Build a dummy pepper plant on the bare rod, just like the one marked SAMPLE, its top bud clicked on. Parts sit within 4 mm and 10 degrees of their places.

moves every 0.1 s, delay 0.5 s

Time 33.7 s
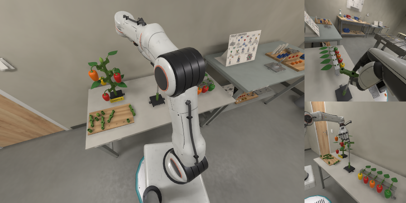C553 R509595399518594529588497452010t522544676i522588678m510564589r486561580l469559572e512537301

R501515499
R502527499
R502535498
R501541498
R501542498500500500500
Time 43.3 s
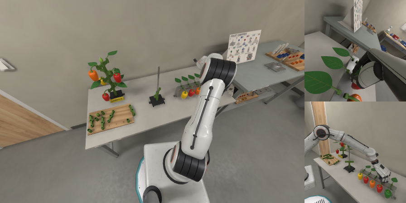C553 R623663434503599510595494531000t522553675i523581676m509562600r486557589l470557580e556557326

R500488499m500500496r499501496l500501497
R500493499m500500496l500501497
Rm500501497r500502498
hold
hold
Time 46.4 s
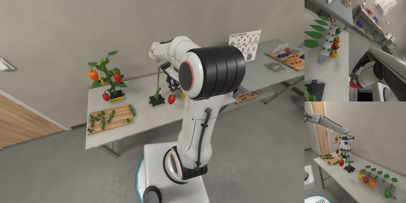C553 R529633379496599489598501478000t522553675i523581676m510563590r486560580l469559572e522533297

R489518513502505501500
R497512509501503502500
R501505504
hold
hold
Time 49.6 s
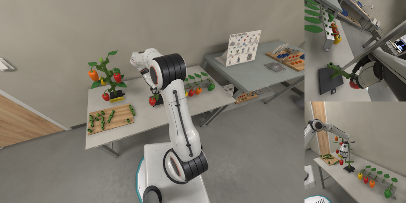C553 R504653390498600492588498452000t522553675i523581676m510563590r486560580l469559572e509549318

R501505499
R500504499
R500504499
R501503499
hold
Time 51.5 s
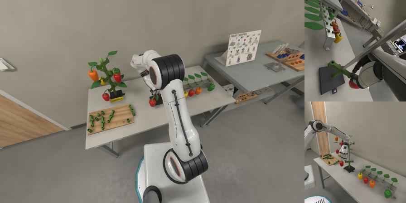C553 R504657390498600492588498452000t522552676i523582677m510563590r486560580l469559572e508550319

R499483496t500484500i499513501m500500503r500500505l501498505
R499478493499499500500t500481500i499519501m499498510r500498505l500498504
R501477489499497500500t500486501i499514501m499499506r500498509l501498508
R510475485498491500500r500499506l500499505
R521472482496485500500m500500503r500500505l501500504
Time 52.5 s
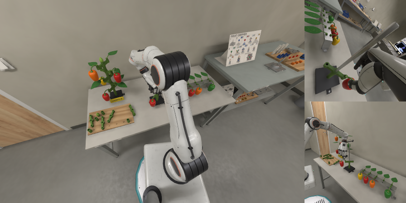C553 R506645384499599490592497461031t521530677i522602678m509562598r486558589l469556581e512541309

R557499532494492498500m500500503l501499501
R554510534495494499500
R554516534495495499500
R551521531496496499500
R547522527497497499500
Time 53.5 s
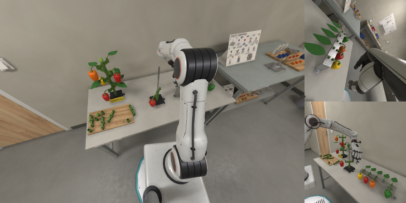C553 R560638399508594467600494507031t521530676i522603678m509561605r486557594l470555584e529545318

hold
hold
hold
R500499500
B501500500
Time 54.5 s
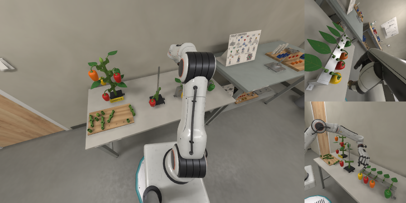C553 R574644405509593465599495510031t521530676i522603678m509561605r486557594l470555584e533549323

B535493500
B520496500
hold
hold
hold
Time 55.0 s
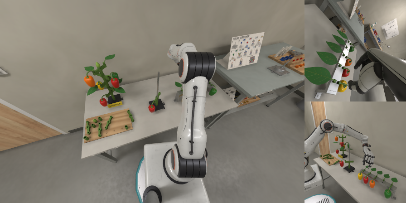C554 R574644405509593465599494510031t521530676i522603678m509561605r486557594l470555584e533549322

hold
hold
hold
hold
R508498501499499500500
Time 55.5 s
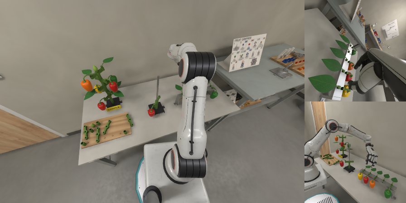C553 R574643405509593465599494510031t521530676i522603678m509561605r486557594l470555584e533549323

R517498504497497500500
R528503508494494499500
R536509511492492499500
R546515515492492499500
R552517517493493498500t500503500i500498500
R554516516495494498500t500505500i500496500
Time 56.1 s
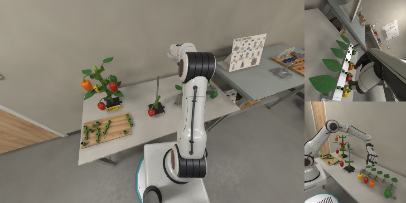C553 R577643406509593464599494511031t521530676i522603678m509561605r486557594l470555584e535550324

R549512513497495498500
R542508509498495498500t500504500i500496500
R533508507498494498500t500503500i500496500
R521508505499495498500t500503500
R510509502t500501500i500499500
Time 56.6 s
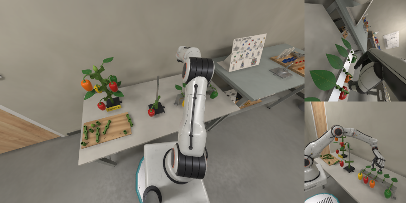C553 R600650412516586452597496524030t521531676i522603678m509561605r486557594l470555584e544564334

R502505501t500508498i500492498m500500498r500500498l500500498
R500501499501499499500t500501500i500499500m500500501r499500500l500500501
Rt500507499i500492499m500500498r500500498l500500499
Rt500497501i499502501m500501502r500500501l500500501
Rt500503499i500496499m500501500
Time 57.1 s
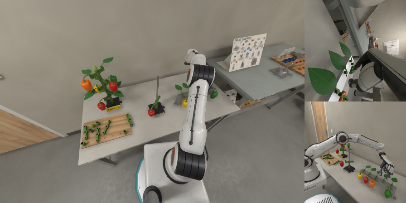C553 R618656417521583449595496532021t522537676i522597678m509561605r486557594l470555584e550572338

Rt499496501i499503501m500500502
Rt500497501
hold
hold
hold
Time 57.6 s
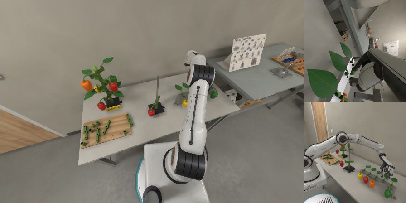C553 R618656417523583449594495533015t522541676i522593678m509562604r486557593l470555584e550571338

R499499499
R498499499
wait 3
R500503499500501500500t500506500i500494500
R500508500
R500511500501501500500t500506500i500494500
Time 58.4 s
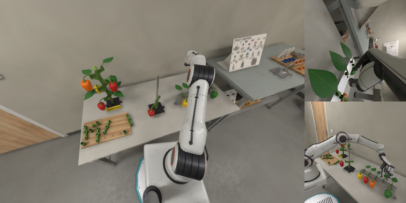C553 R618656417523583449594495533019t521538677i521595678m509561606r486557593l469555584e550571338

R499511500t500504499i500495499m500500499
R499509499t500510497i501490497m500500496r500501497l501501498
R499508499t500501500i500499500m500501500r500500501l501500500
Rr500500501
hold
R500499499l500500501
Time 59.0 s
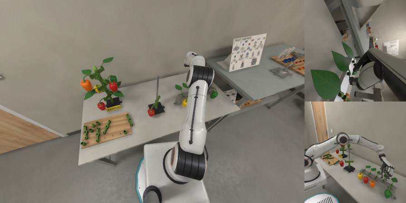C553 R618660417522584450595494532010t522544677i522589678m509561606r486557593l469555584e550573339

Rt500505500i501495500
hold
Rt500505500i501494500
Rt499504500i500494500
Rt500504500i500499500
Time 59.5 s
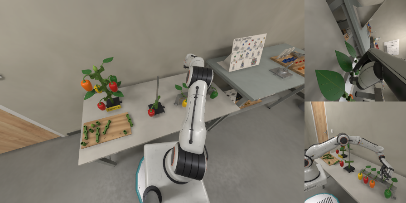C553 R618663417522584450595494532007t522546677i522587678m509562605r486557594l470555584e550574340

Rt500504498i500495498r500500499l500500499
Rt501512496i502487495m500500496r500500496l500501497
Rt502519493i504478492l501500496
R500496499t502521492i504478491m500500495r500500496l501501496
R499490499t502521492m500500495r500500496l501501496
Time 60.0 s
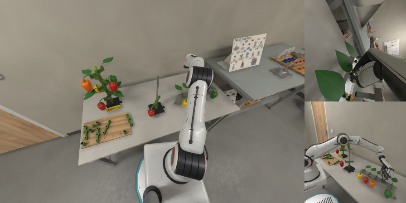C553 R618663417522584450595494532000t521551677i522582679m509562605r486557594l470555585e550574340

R499484499r500500496
R499482499t502521493i504478492m500500496r500501496l501501497
R500483499m500500496r500501496l500501497
R500486499
R500490499m500500496r499501496l500501497
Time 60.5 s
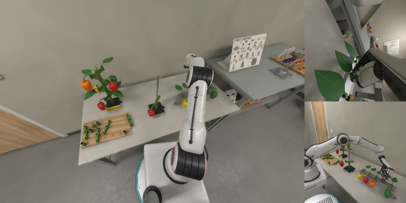C553 R618661417522584450595494532000t522553676i523580678m509563600r486557589l470557580e550574339

Rt503521493m500500496l500501497
R500498499500501500500
Rm500501497r500502498l500501498
hold
R497496499
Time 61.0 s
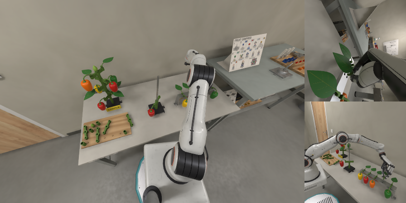C553 R618654417522584450595494532000t521553676i524580678m509563594r486558583l470558575e550571338

R493490498
R483484496501501500500
R471481493502502501500t504521493r499501499
R459483489502503501500
R451485485502504501500
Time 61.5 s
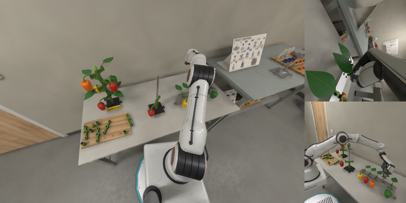C553 R617653417521584450595494531000t521553676i524580678m509564590r486560580l469560572e550571338

R445489481501505501500
R442492479500506501500
R442496478499507500500
R444498476499508500500
R444500475498510499500
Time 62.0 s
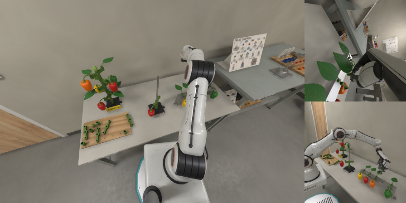C553 R600645413519586452596494527000t521553676i524580678m509564590r485561579l469560572e542561332

R444501475497513498500t505521492
R443503476497515498500
R444503478498517498500
R443504480499520498500
R443505483500522498500
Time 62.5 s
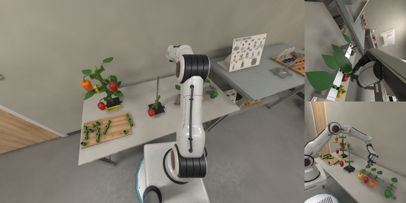C553 R570643402514586451599492515000t521553676i524580678m509564590r485561579l469560572e530553327

R444506486501523499500
R448506491501522500500
R456506494501520501500
R463507495501517502500
R474506496501513502500
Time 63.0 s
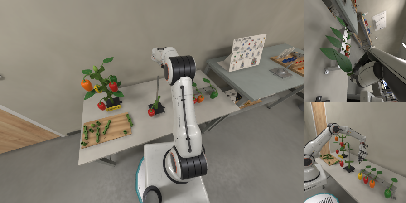C553 R535645390500586449597487478000t522553676i524580678m509564590r485561579l469560572e520557330

R483506496501508502500
R491504497500504502500
R497502498500502502500
hold
hold
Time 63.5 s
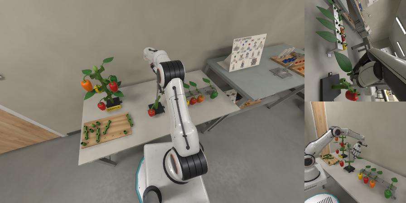C553 R515648389487588454586487451000t522553676i524580678m509564590r485561579l469560572e515564334

hold
hold
hold
Rt505520493
hold
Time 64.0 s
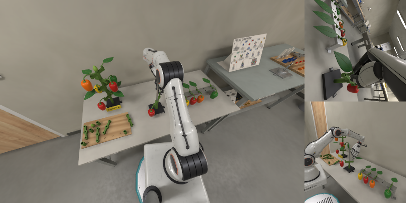C553 R512649388484588455585489448000t522553676i524580678m509564590r485561579l469560572e515565334

hold
hold
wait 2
R502500499
hold
R501499499
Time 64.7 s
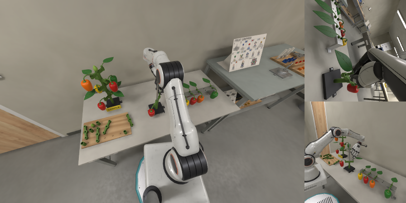C553 R512650388484588455585489448000t523553676i524580678m509564590r485561579l469560572e515565334

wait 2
R501500497502496501500
R501501496504493503500
R500501496504492503500
R500502497504494502500
R500504499
R501505499501499500500
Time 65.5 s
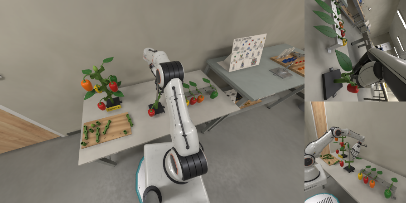C553 R513650388484588455585490448000t523553676i524580678m509564590r485561579l469560572e515563333

R501504499
R501503499
R501503500
R501504499
R501504499
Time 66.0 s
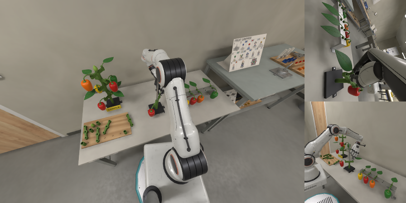C553 R512652387485590458590495457000t524553676i524580678m509564590r485561579l469560572e514559330

R501504499
R501505500
R501505499
hold
R501500499
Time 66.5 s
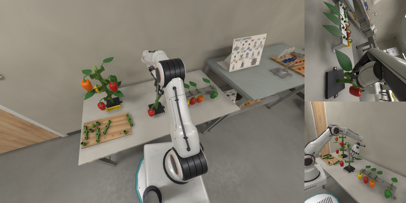C553 R512654387485590458590495457000t524553676i524580678m509564590r485561579l469560572e514560330

hold
hold
Rt502516495i502482493
R500498499t501506498i501493498
Rt500499500i500501500
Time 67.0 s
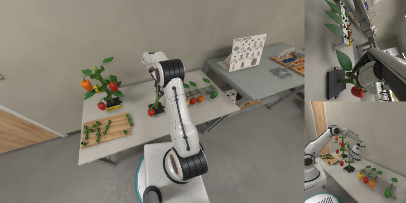C553 R513657387485590458590495457000t524553676i524580678m509564590r485561579l469560572e514561331

Rt500499500
Rt501499500i500502500
Rt501498500i500502500
Rt500495500i499505500m500500502r500499501l500499501
R502496500m500500503r500499502l500499502
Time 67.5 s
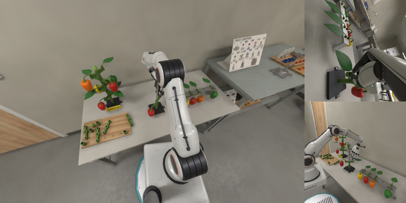C553 R512656387485590459590495457000t523552676i524581679m509564590r485561579l469560572e514561331

R502489501t498491500i498508499m500497506r500498506l501498505
R503479505t498487500i498512499m500499505r500499504l502496506
R504469511501499500500t498484500i498515499m500497507r500498509l501498507
R502459517503497500500t499489500m500497506
R495449520507493499500m500498506r500499506l501500505
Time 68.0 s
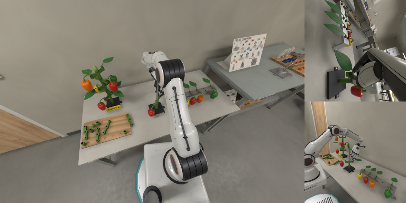C553 R513656387485590458590495457007t523547676i524586679m509564591r485560580l468559573e514560331

R486443520510490498500m499502506r500500503l501500502
R476442516512488497500r500500503l501500502
R467447509512487497500m500501502l500500502
R458448503512486497500m500501501
R452456495512486497500m500500501
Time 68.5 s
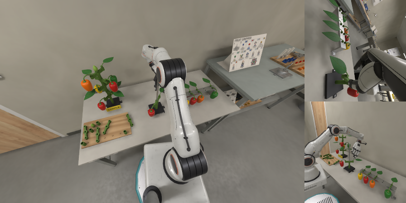C553 R513641393487591461591496460029t521531676i521602678m509559600r486557590l469556581e514558329

R446463488511487498500
R445472482509488498500
R443480478509488499500
R442488474508489499500
R443495470507490500500
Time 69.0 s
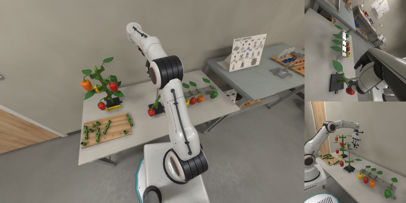C553 R498612401499598480598498482031t521530676i521603678m509562605r486557594l469556585e505550318

R444501468506490500500
R446506465505491500500
R447512463504491501500
R450516461504491501500
R453518460504492501500
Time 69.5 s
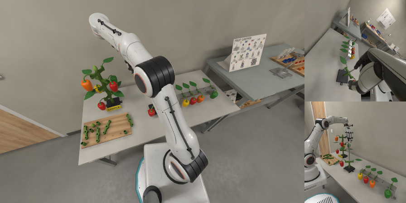C553 R467601391505600498600495503031t521530676i521603678m509561605r486557594l469556585e495546306

R455520459504493501500
R457523458504493502500
R459526456504492502500
R461528456503493502500
R464529456503493502500
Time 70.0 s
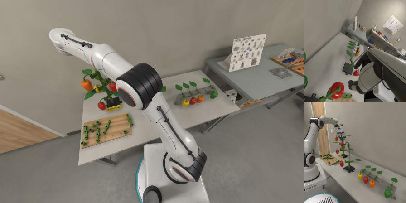C553 R438607373506600508598493519031t521530676i521603678m509561605r486557594l469556585e485546295

R466531456503493502500
R468532455503493502500
R469535454503493503500
R472535455503494503500
R474536456503494504500
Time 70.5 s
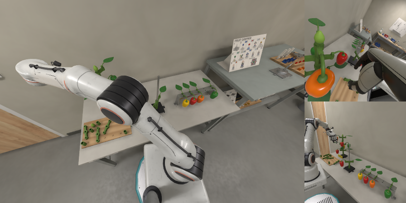C553 R414621351503599516595492531031t521530676i521603678m509561605r486557594l469556585e476549285

R475538455503493504500
R476539454502493504500
R478540456502493505500
R480541458502493505500t500505500i500497500
R483540461501494505500
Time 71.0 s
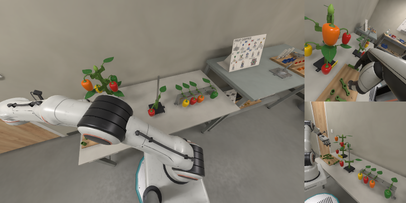C553 R397639328499597524590491542031t521530676i521603678m509561605r486557594l469556585e467555274

R485537467500495505500
R488532475500495504500t500504500i500497500
R492526482500496503500i500497500
R496518490i500497500
R499511497499499502500i500497500
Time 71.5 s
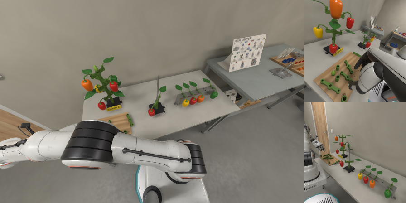C553 R383661304489595529585494552028t521532676i521602678m509561605r486557594l469556585e459565262

Ri500497500
R501500500i500497500
Rt500505499i500497499m500500499r500500499l501500499
Rt500501500i499500500m500501500r501500500l501500500
Rt500503500i500497500r500500499
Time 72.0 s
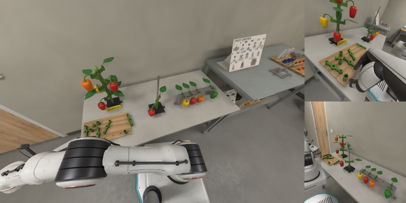C553 R377676293483594530582497557022t521537676i522599678m509561605r486557594l469556585e455571258

Rt501510498i501490498m500500497r500500497l500500497
Rt500498500i500500501m500500501r499500500l500500501
Ri499502501m500500501r500500501l500500501
hold
hold
